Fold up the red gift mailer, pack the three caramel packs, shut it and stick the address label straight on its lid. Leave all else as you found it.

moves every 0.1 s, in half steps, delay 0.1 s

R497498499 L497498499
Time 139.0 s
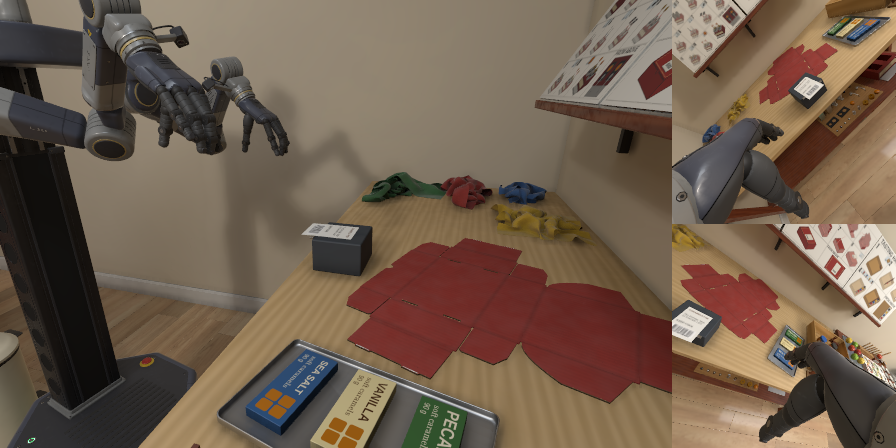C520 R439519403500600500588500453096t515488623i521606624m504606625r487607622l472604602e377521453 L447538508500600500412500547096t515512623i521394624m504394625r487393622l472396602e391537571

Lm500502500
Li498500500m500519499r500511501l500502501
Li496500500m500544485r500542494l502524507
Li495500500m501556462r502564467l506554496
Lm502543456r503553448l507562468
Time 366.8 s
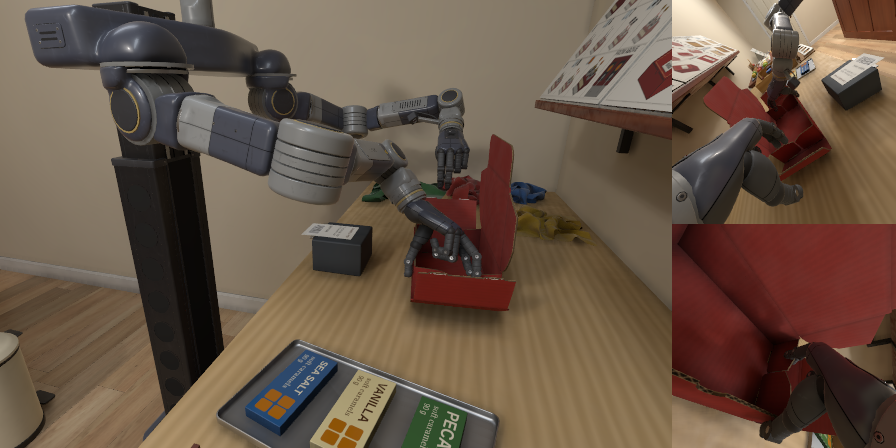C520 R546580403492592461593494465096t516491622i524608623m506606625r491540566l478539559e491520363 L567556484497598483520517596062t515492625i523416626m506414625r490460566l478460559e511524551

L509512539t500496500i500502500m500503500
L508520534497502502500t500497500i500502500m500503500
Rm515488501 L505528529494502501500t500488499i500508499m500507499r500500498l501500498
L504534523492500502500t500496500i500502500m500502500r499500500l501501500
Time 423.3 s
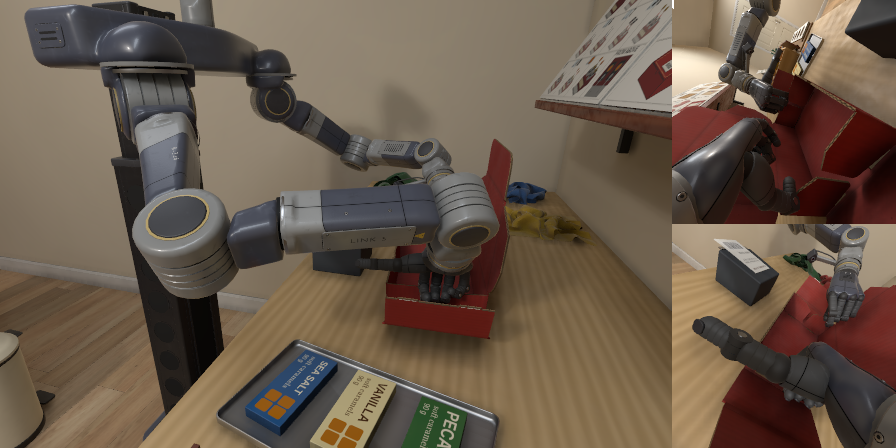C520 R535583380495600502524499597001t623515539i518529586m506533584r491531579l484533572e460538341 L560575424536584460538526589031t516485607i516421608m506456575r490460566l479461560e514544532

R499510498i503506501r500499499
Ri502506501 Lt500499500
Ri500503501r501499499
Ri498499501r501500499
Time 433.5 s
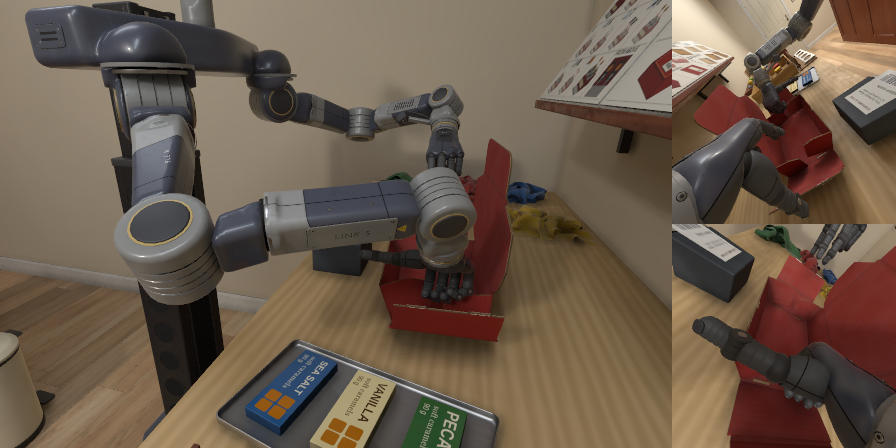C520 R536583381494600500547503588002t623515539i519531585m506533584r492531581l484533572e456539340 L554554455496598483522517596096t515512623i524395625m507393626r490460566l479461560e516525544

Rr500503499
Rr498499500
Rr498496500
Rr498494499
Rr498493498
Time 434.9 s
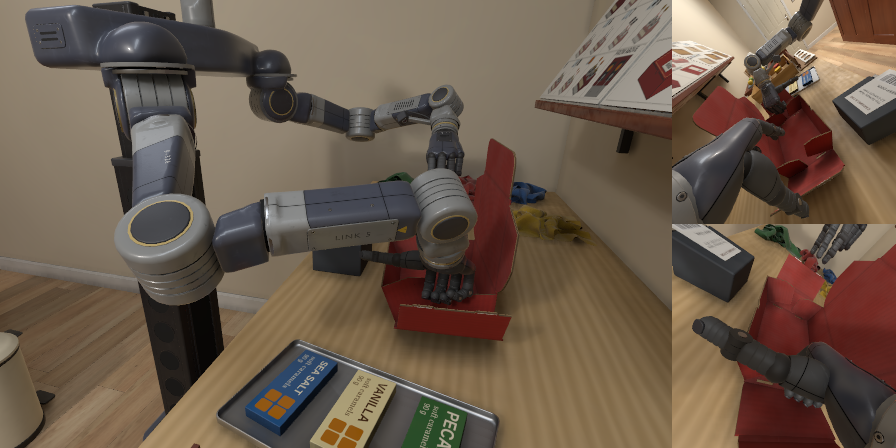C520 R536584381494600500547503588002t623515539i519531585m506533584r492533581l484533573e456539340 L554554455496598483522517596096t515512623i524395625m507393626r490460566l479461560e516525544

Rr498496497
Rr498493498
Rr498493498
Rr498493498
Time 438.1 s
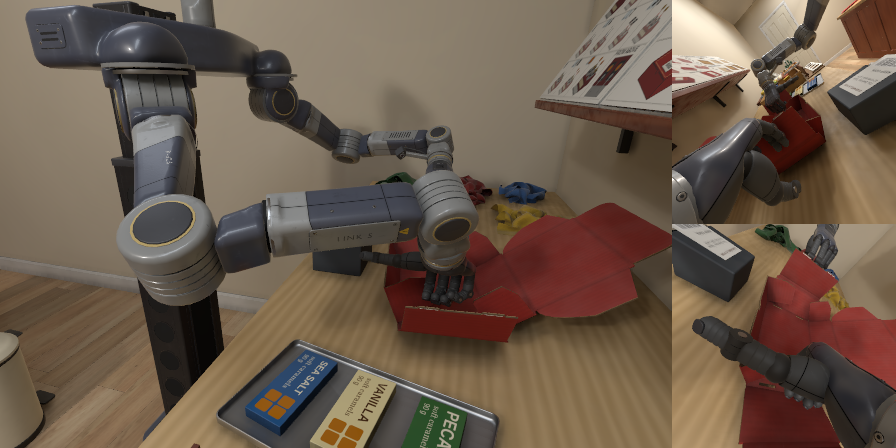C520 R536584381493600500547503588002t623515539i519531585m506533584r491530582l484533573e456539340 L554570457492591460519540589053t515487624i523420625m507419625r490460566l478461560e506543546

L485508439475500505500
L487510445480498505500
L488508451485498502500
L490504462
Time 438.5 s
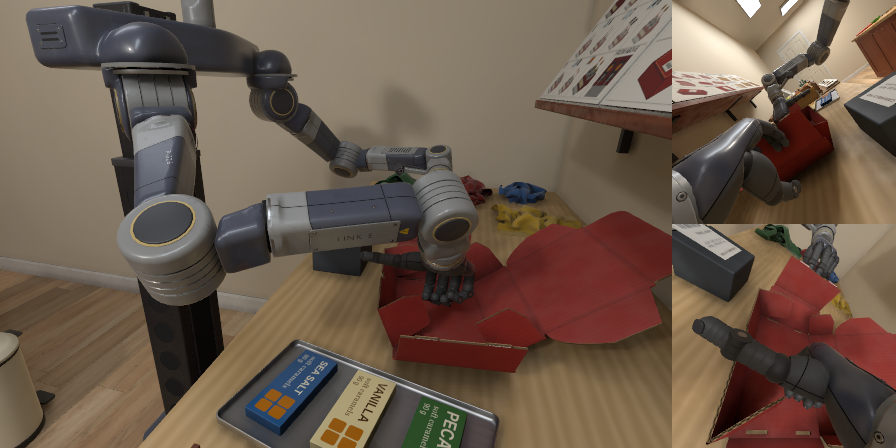C520 R536584381493600500547503588002t623515539i519531585m506533584r491530582l484533573e456539340 L551571443488582444517557580053t515487624i523420625m507419625r490460566l478461560e505552538

L490500471502500499500e515492489
L492498479508500498500
L495496487512500497500
hold
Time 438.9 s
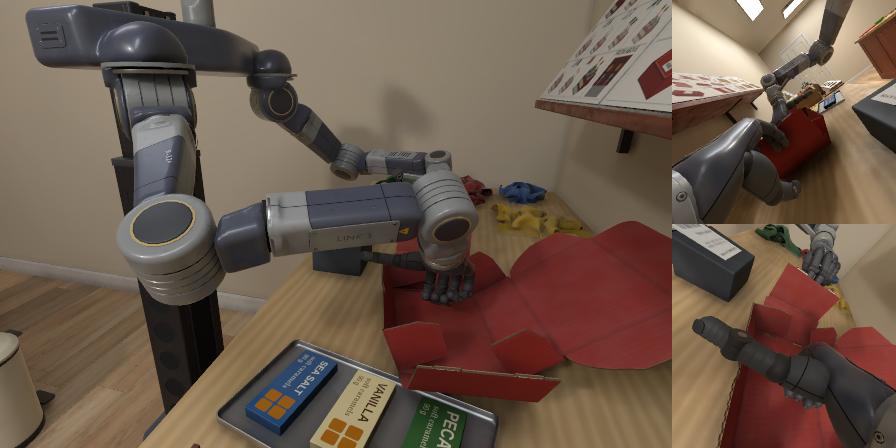C520 R536584381493600500547503588002t623515539i519531585m506533584r491530582l484533573e456539340 L550572435488582444517558580053t515487624i523420625m507419625r490460566l478461560e507552536

L497498499
hold
hold
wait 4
R498468501
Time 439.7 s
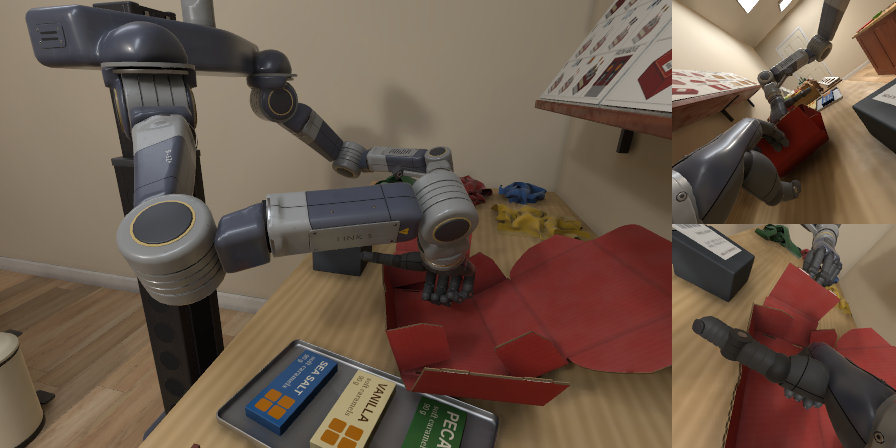C520 R536584381493600500547503588002t623515539i519531585m506533584r491530582l484533573e456539340 L550571435489584447517555582053t515487624i523420625m507419625r490460566l478461560e508550536

R498436501
R495424499 L497498502
R489430497e506464487
R492456498 L497498499
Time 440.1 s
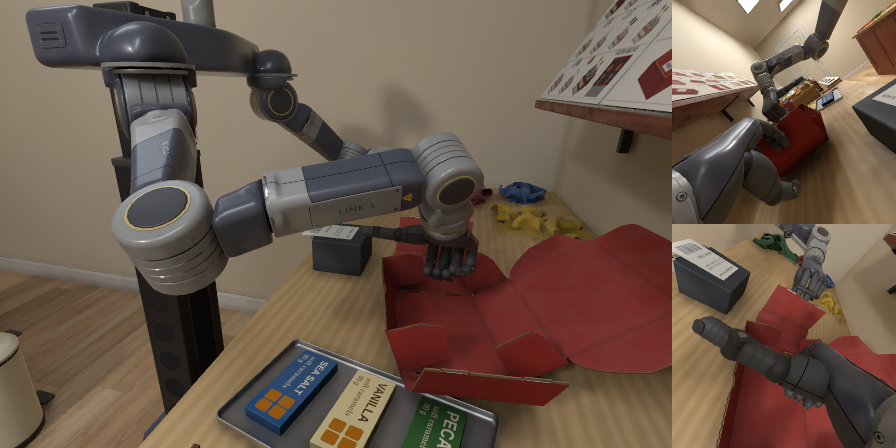C520 R536571381493600500547503588002t623515539i519531585m506533584r491530582l484533573e457534338 L549571435489584446517555582053t515487624i523420625m507419625r490460566l478461560e508550536

hold
hold
hold
R497498499
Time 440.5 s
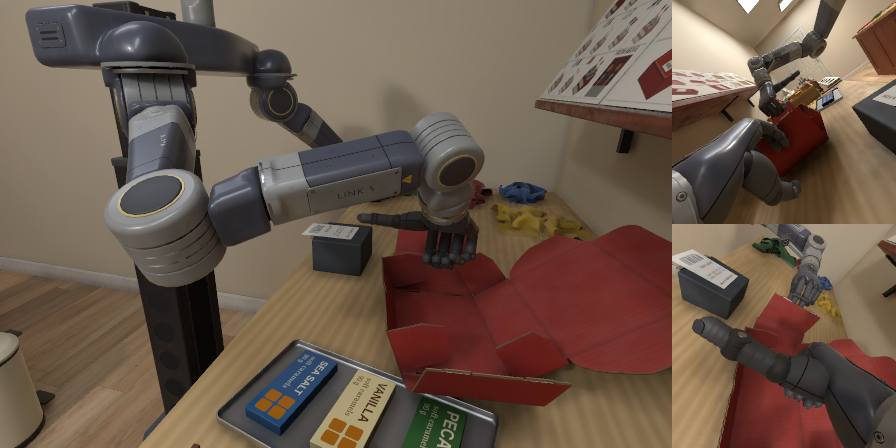C520 R535568380493600500547503588002t623515539i519531585m506533584r491530582l484533573e457531337 L549571435489584446517555582053t515487624i523420625m507419625r490460566l478461560e508550536

Rt496494516i501510519m499510518r499506488l497503491
Rt480484545i503550540m500551540r499509486l496505487
Rt454476565i504569537m501568538l495504489
Rt425478564i503555520m501553521l498503496
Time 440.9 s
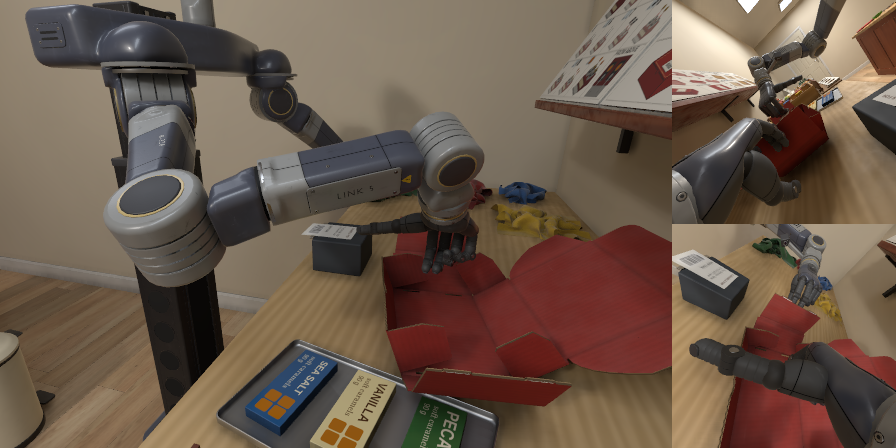C520 R535568380493600500547503588038t614504569i521556618m506558616r491536569l481537562e457531337 L549571435489584447517555582053t515487624i523420625m507419625r490460566l478461560e508550536

Rt411488542i502533499r500502498l500502499
Rt435497519i500512497m500513499
Rl500501499
Ri500503499
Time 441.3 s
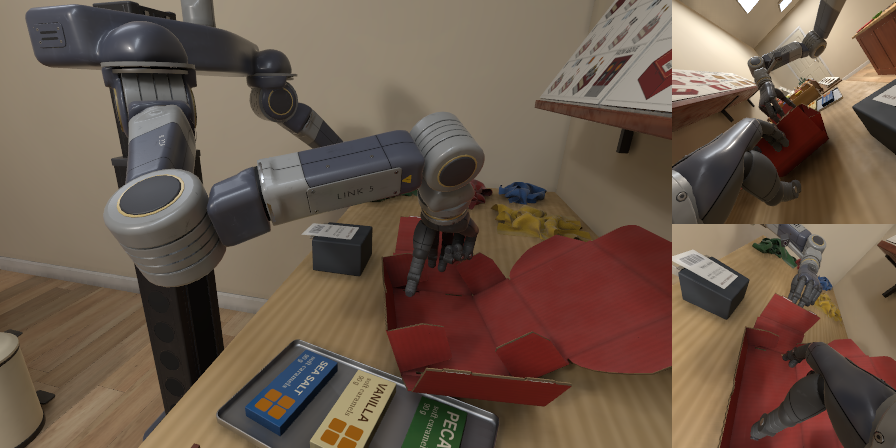C520 R535568380493600500547503588096t521487623i524604625m506602626r490540566l479539560e457531337 L549571435489584447517555582053t515487624i523420625m507419625r490460566l478461560e508550536

Rt497501500
R497498499500506500500t498504501i500496501m500496500
R485494490496532493500t499508501i500495501m500495500
R470490480494560485500t499509501i500495501m500495500
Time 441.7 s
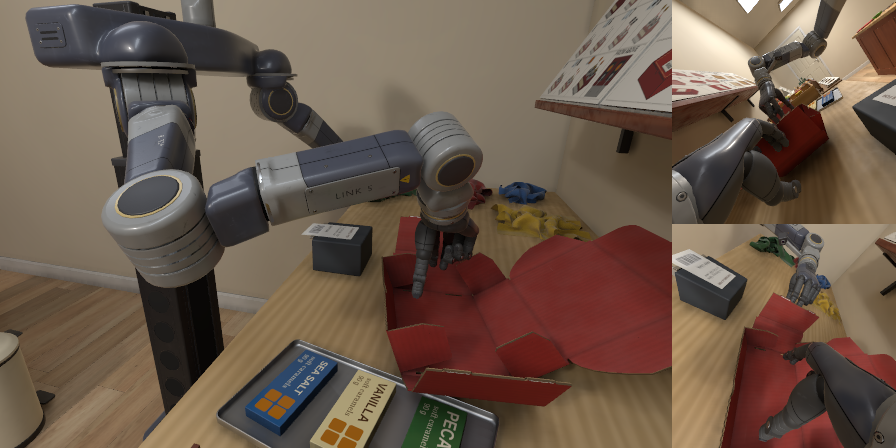C520 R535568380493600500551503586096t515490623i523602625m506604625r491540566l479539559e456531337 L549571435489584446517555582053t515487624i523420625m507419625r490460566l478461560e508550536

R463486475494572482500m500495500
R463486475492574482500t500505500m500495500e414512488
R465490479493576483500t500505500m500495500
R466496478494576485500t500505500m500495500
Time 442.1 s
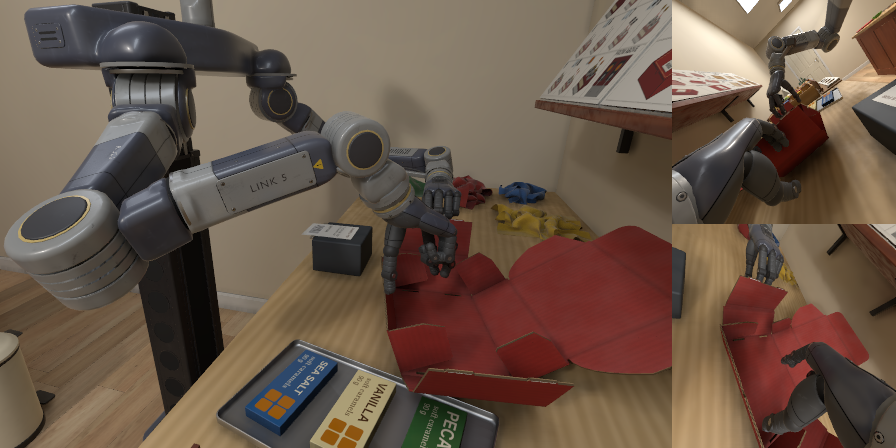C520 R528565374506600494589498546083t515499624i523596627m506598625r491540566l479539559e437535333 L549571435489584447517555582053t515487624i523420625m507419625r490460566l478461560e508550536

R464510474493574488500t500506500m500495500
R464526474494568490500t500506500i501508498m500495500
R481554483497544495500t500505500m500495500
R499576494497520499500t500505500m500495500e486540524
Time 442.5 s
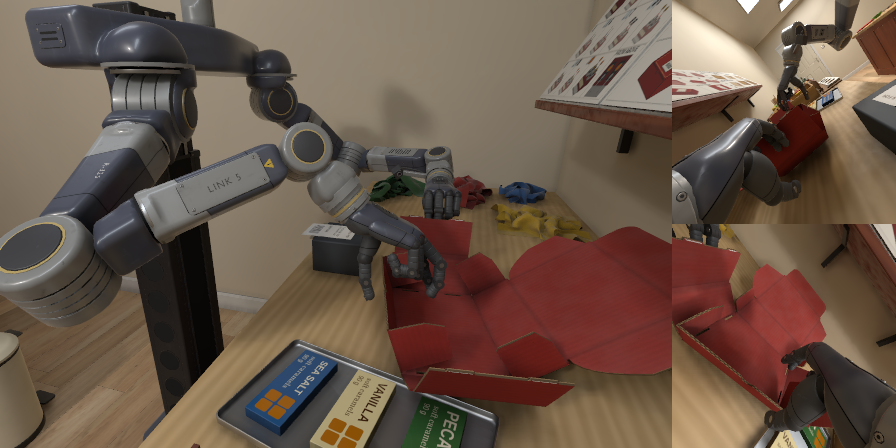C520 R521569369510599486599489496075t515505624i524599627m506592625r491540566l479539559e426543336 L549571435489584446517555582053t515487624i523420625m507419625r490460566l478461560e508550536

R503560498t500505500i500503499m500495500
R502530499t500505500m500495500
R500512500t500504500m500495500
Rt500504500m500495500
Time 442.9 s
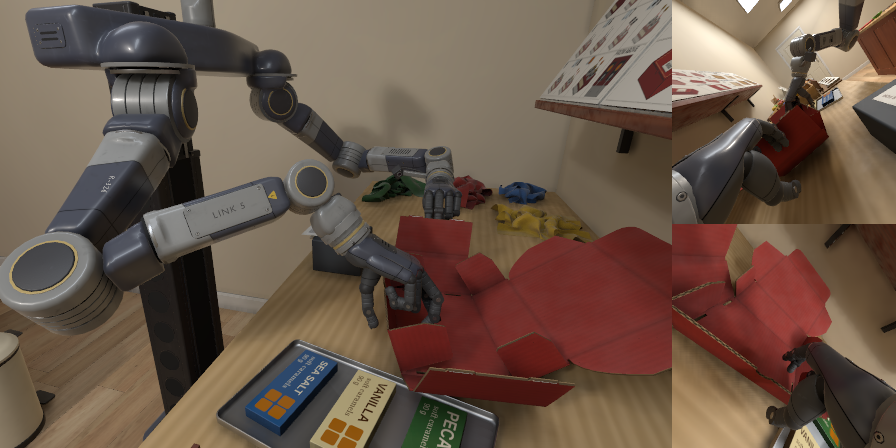C520 R522580368509598485599490491068t515511624i524603625m506586625r491540566l479539559e424549340 L549571435489584447517555582053t515487624i523420625m507419625r490460566l478461560e508550536

Rm500495500
Rt500503500m500495500
Rt500503500m500495500
Rm500495500
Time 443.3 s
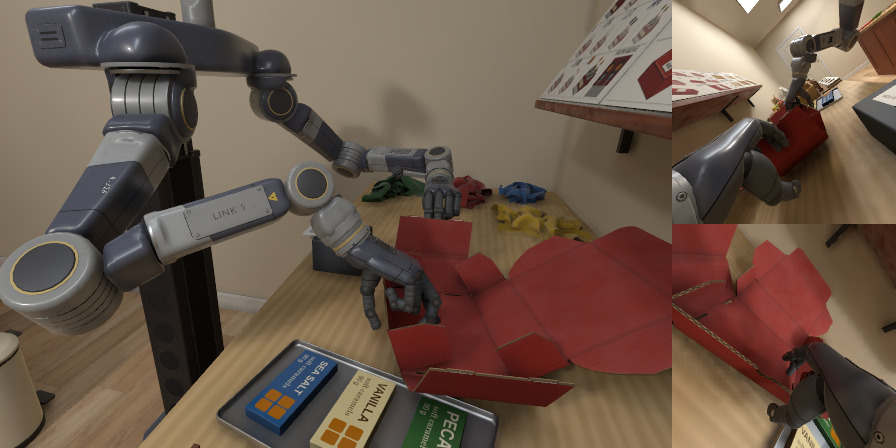C520 R522580368509598485599490491062t515514624i524603625m506580625r491540566l479539559e424550340 L549571435489584447517555582053t515487624i523420625m507419625r490460566l478461560e508550536

Rt500502500m500495500
Rt500502500m500495500
Rt500502500m500495500
Rt500502500m500495500
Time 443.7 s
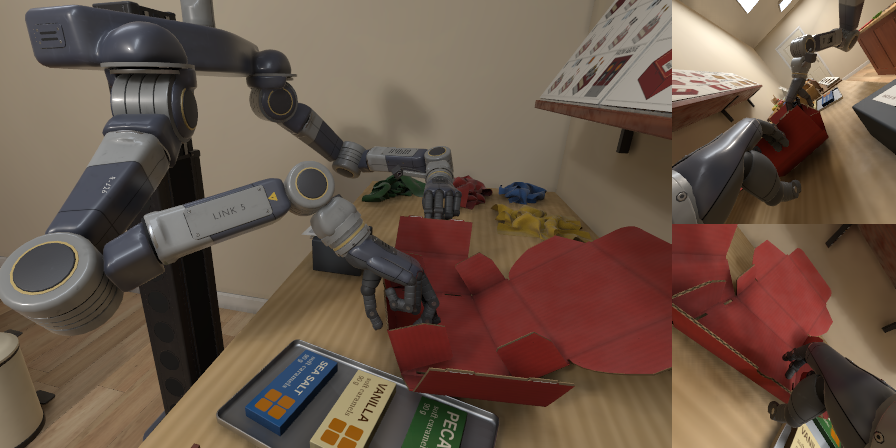C520 R522580368509598485599490491056t515517624i524603625m506574625r491540566l479539559e424549340 L549571435489584447517555582053t515487624i523420625m507419625r490460566l478461560e508550536

Rt500502500m500495500
Rt500502500m500495500
Rt500498500m500495500
Rt500497500m500495500
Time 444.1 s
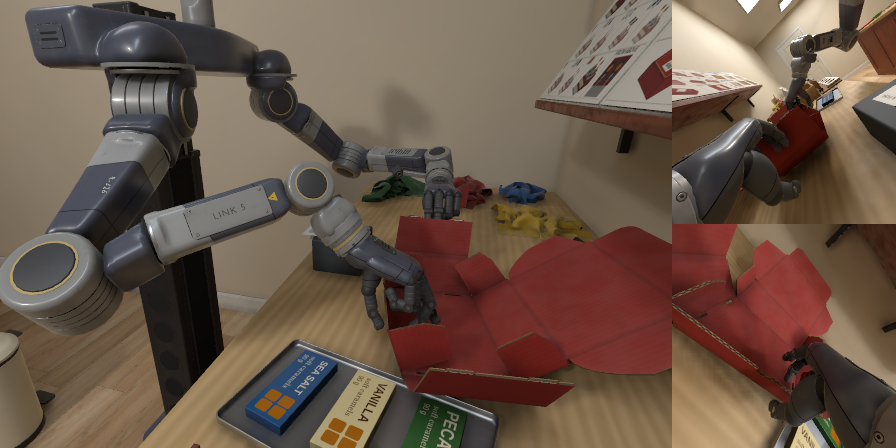C520 R522580368509598485599490491051t515519624i524603625m506567625r491540566l479539559e424549340 L549571435489584447517555582053t515487624i523420625m507419625r490460566l478461560e508550536

Rm500495500
Rm500495500 L499498505
Rt500499500m500495500 L500498523
Rt500499500m500495500 L502498543
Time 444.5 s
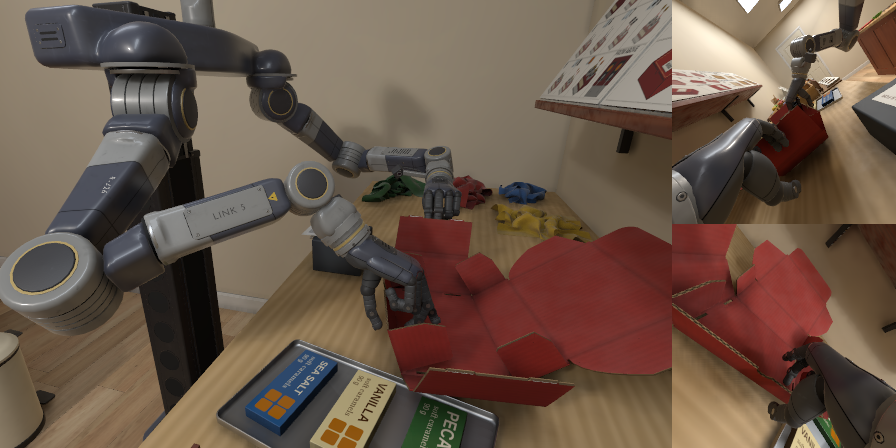C520 R522580368509598485599490491051t515516624i524603625m506561625r491540566l479539559e424549340 L549571436489584447517555582053t515487624i523420625m507419625r490460566l478461560e508550536

Rm500495500 L503492556
Rm500495500 L503480561e488488530
Rm500495500 L503454549
Rm500495500 L501428530
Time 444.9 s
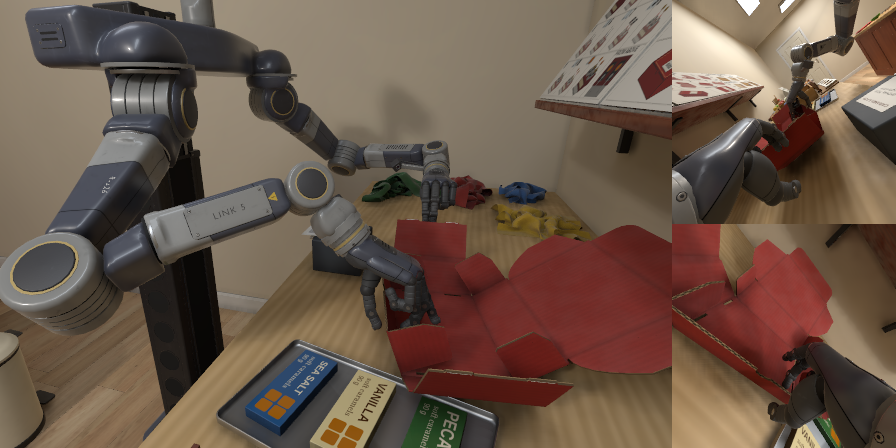C520 R522580368509598485599490491048t515515624i524603625m506555626r491540566l479539559e424549340 L550568448489584446517555582053t515487624i523420625m507419625r490460566l478461560e504550541

Rt500505500i500499501m500498499 L499412510e520460514
Rt501517498i499492502m500494496r500501498l500500498 L497412499e525456511
Rt500504500i500497500m500498500r500501500l500500501 L498444497
Rt500503500i500497499l500500501
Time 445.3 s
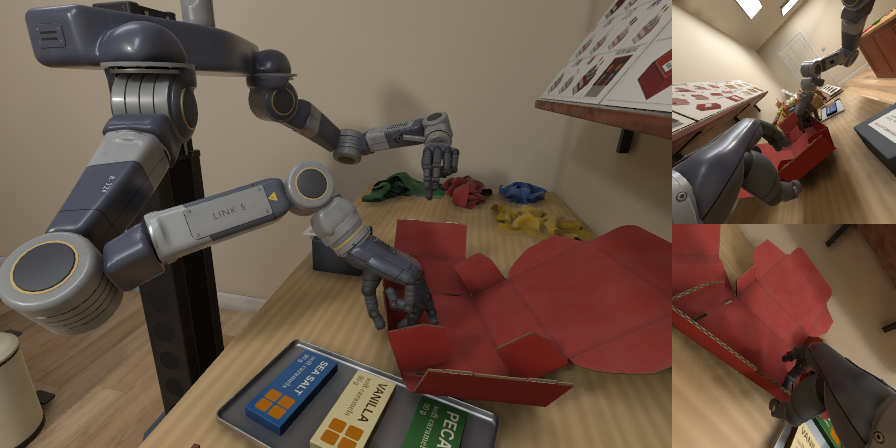C520 R522580368509598485599490491035t515524624i523598626m506550623r491540565l479539558e424549340 L551550450489584447517555582053t515487624i523420625m507419625r490460566l478461560e507542545

Rt500500501 L498498501
Ri500497499
Rt500503500i500495500
Rt500504500i500494500
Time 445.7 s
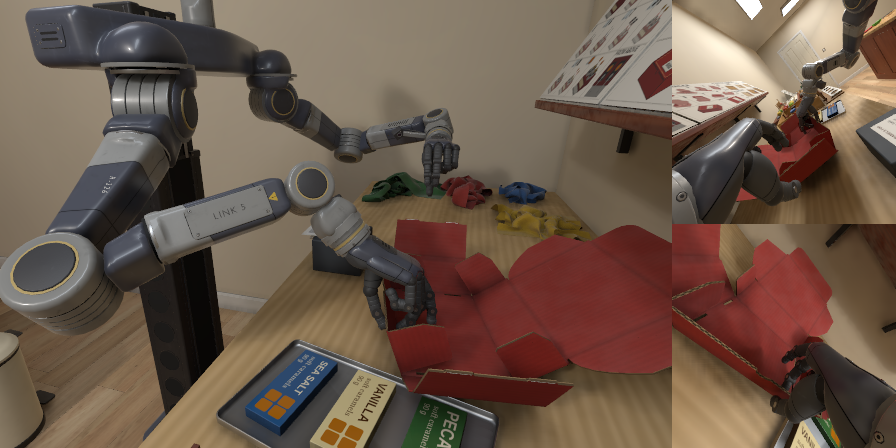C520 R522580368509598485599490491032t515525624i523596625m506550625r491541566l479539560e424550340 L551549450489584447517555582053t515487624i523420625m507419625r490460566l478461560e508541545

Rt500504500i500494500
Rt500504500i500494500
Rt500504500i500494500
Rt500504500i500494500
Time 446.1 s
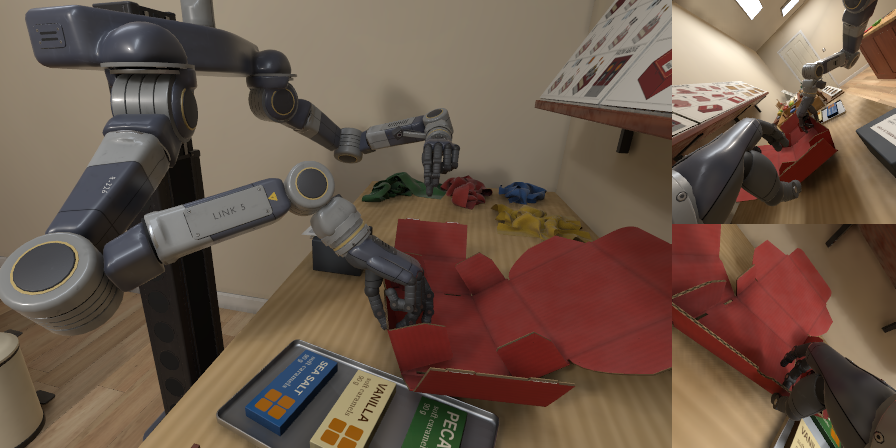C520 R522580368509598485599490491025t515529624i523588625m506550625r491541566l479539560e424549340 L551549450489584446517555582053t515487624i523420625m507419625r490460566l478461560e508541545

Rt500504500i500494500
Rt500504500i500494500
Rt500504500i500495500
Rt500499500i500495500
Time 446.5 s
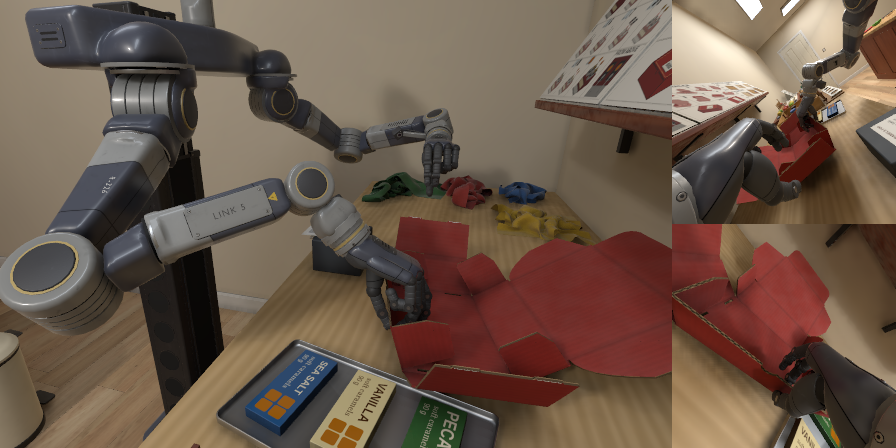C520 R522580368509598485599490491017t515533625i523581625m506550626r491541566l479539560e424550340 L551549450489584446517555582053t515487624i523420625m507419625r490460566l478461560e508541545

R496500500i500495501
Ri500495500
R496500500i500495500
R496500500i500494500
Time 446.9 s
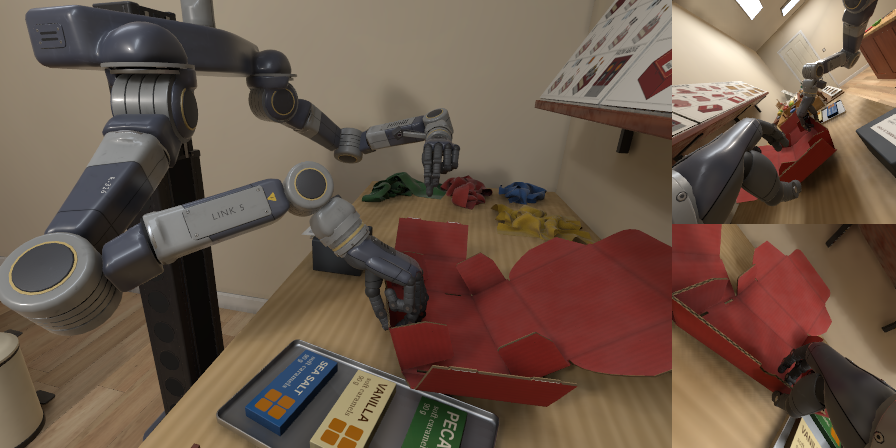C520 R521580368509598485599490491015t515532625i523575626m506550626r491541566l479539560e423550340 L551549450489584446517555582053t515487624i523420625m507419625r490460566l478461560e508541545

hold
R497500502i500495500
Ri500494500
Ri500494500
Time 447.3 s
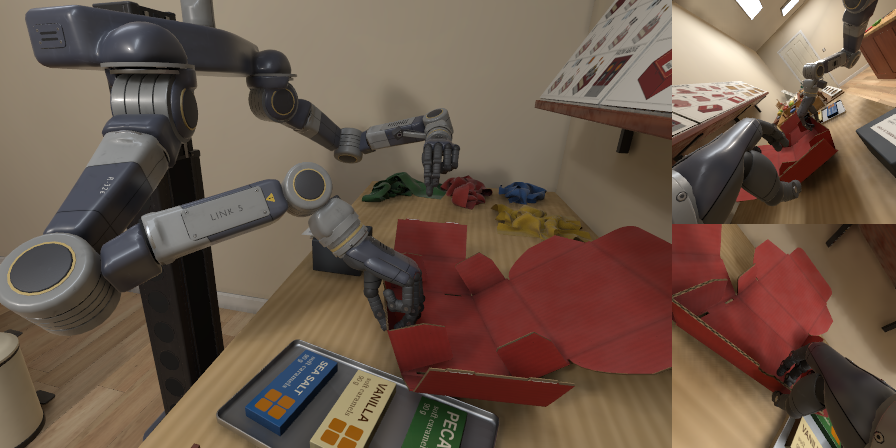C520 R521581368509598485599490491012t515532625i523568626m506550626r491541566l479539560e423550341 L551549450489584446517555582053t515487624i523420625m507419625r490460566l478461560e508541545

Ri500494500
Ri500494500
Ri500494500
Ri500494500
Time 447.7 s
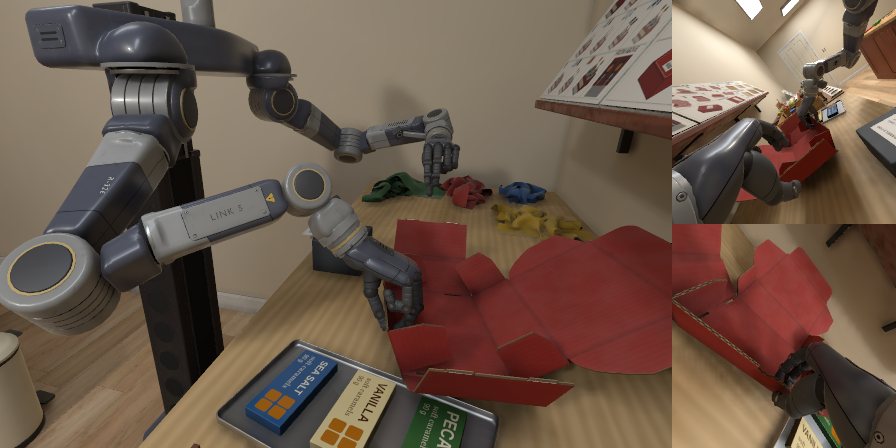C520 R521581368509598485599490491009t515532625i523561626m506550626r491541566l479539560e423550341 L551549450489584446517555582053t515487624i523420625m507419625r490460566l478461560e508541545

Ri500494500
R500502500i500494500 L500500496503498494500
R498506501t500503499i500494499 L503500489505498488500
R498504508t501517495i499493497m500493496r500500498l500500498 L504500486506498487500
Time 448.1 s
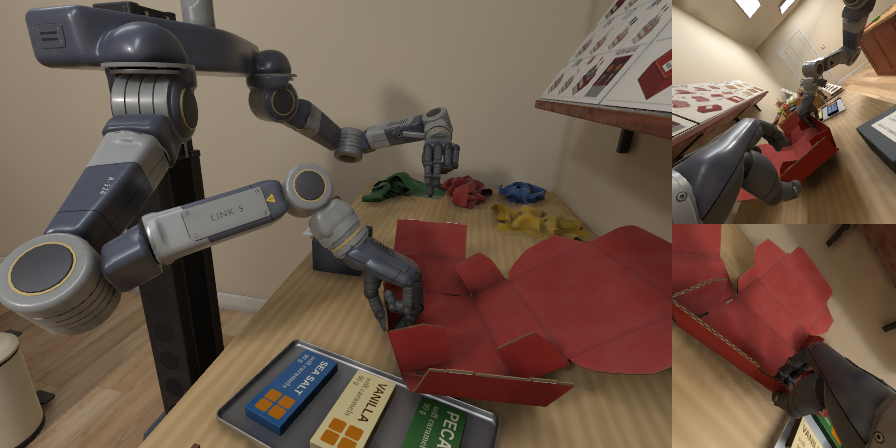C520 R521581368509598485599490491005t515532625i524554626m506550626r491541566l479539560e423550341 L551549449492585448518553583053t515487624i523420625m507419625r490460566l478461560e508541546

R497502515500502500500t503530488i497488494m499487492r499500497 L504500486508496486500
R495500531500504500500t504535483i496486492m498482489l501500497 L504502486508496486500
R493498548500506500500r500500497l501501497 L504502486506496487500
R493500564500508500500t504532484m498482489r500500497 L505502485506496487500
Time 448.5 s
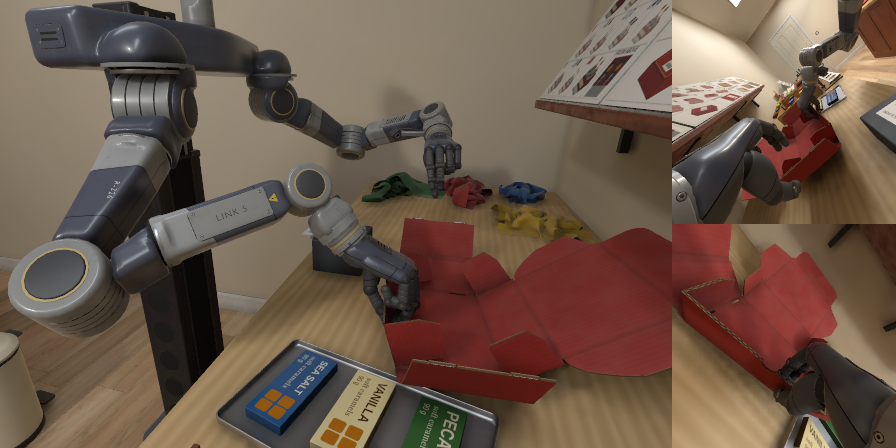C520 R520582373509598485599490489000t516537623i524550624m506549625r490541564l479539557e424552342 L553550446502588453521546586053t515487624i523420625m507419625r490460566l478461560e510538545

R492500574500510500500l501501498 L506502487506496487500
R491500584500510500500r500500497l500500498e561526529 L504502486508496486500
R490502589500510500500e571526538 L504502486508496486500
R488502590500510500500m498484490r500501497l500500498e576528546 L504502486506498487500
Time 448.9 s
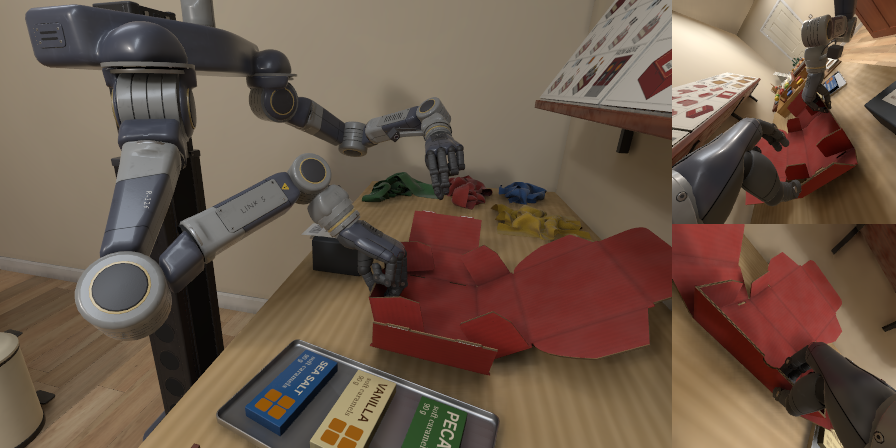C520 R519582390508598484598489482000t517537624i525550624m506548625r490541560l479540554e435558348 L555551443512590458523538589053t515487624i523420625m507419625r490460566l478461560e511536545

R490500589500510500500e576526555 L505502488506498487500
R491500584500510500500r500501497l500501498e571520558 L505500488506496487500
R491502577500510500500e561516557 L504500486508496486500
R492502562500508500500e550510550 L503502485508496486500
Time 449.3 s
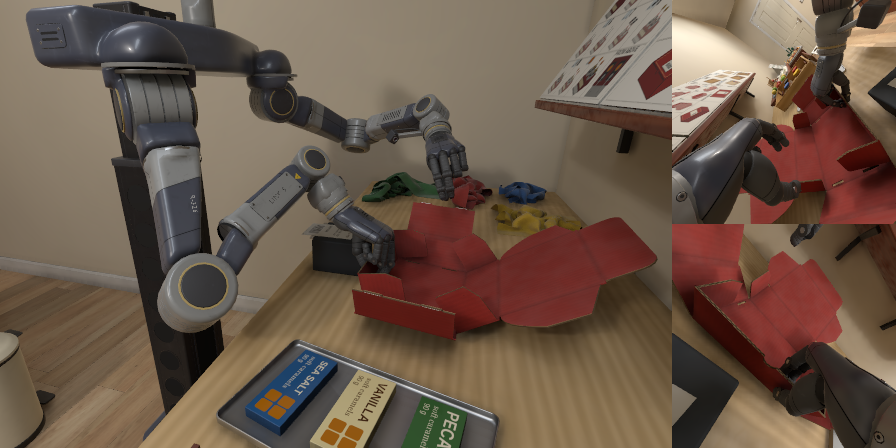C520 R517582409506598483596489473000t517537624i525550624m506548625r490542557l478541552e451564359 L557551440522590463524531592053t515487624i523420625m507419625r490460566l478461560e513533544

R491500549501506502500t502532484r499501499l500501499 L503502485506496487500
R488500530502502503500 L499500491504498491500
R482500513502498508500
R482498506503498510500
